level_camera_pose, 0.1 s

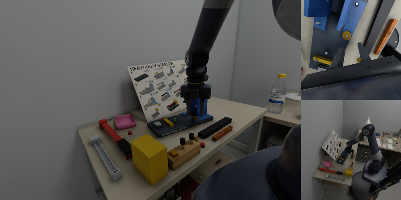R 168 249 537, 0 100 0, 91 0 -42, 38. Camera 318, -2 31 95, 100 8 0
R542562384500600500591500458038

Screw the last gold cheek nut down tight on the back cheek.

R537563370
